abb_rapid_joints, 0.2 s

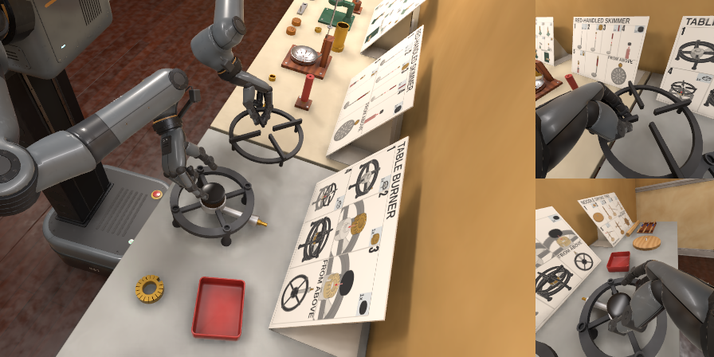R joints 48 59 -62 126 -157 110 -8, 494 -192 901, 68 7 -73, 1 -100 -9, 46, tips 17 3 124, 27 89 125, 6 44 75, -13 40 67. L joints 79 54 -84 111 -140 71 -41, 563 35 917, 30 -44 -85, -76 -64 6, 0, tips 16 -38 123, 24 -56 125, 6 -54 124, -14 -43 55. Torso joints 645. Camera 675 -657 1571, -5 61 -79, 96 24 12
T_ROB_R: MoveAbsJ [48.1,59.3,-62.1,126.1,-157.3,110.1,-8.2], vmax, fine, tool0;
T_ROB_R: g_MoveTo 46.2;
T_ROB_R: Set_thumb [17.1,3.5,123.7];
T_ROB_R: Set_index [27.4,88.5,124.9];
T_ROB_R: Set_middle [5.6,43.9,74.8];
T_ROB_R: Set_ring [-13.1,39.7,66.8];
T_ROB_L: MoveAbsJ [78.7,53.9,-83.6,111.4,-140.0,70.8,-40.8], vmax, fine, tool0;
T_ROB_L: g_MoveTo 0.4;
T_ROB_L: Set_thumb [16.5,-38.1,122.8];
T_ROB_L: Set_index [24.3,-55.8,124.7];
T_ROB_L: Set_middle [5.6,-54.1,124.1];
T_ROB_L: Set_ring [-13.6,-43.3,55.5];
Set_torso [645.4];

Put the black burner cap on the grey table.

T_ROB_R: MoveAbsJ [51.2,59.3,-68.3,122.7,-156.6,106.2,-4.5], vmax, fine, tool0;
T_ROB_R: Set_thumb [17.0,3.5,123.6];
T_ROB_R: Set_index [27.5,89.1,125.5];
T_ROB_R: Set_middle [5.6,43.9,74.7];
T_ROB_R: Set_ring [-12.9,39.7,66.7];
T_ROB_L: MoveAbsJ [78.7,54.4,-83.4,112.1,-140.3,70.8,-40.4], vmax, fine, tool0;
T_ROB_L: g_MoveTo 0.0;
T_ROB_L: Set_thumb [22.9,-70.2,105.8];
T_ROB_L: Set_index [22.3,-36.0,115.6];
T_ROB_L: Set_middle [5.6,-39.8,115.5];
T_ROB_L: Set_ring [-13.5,-43.2,56.0];
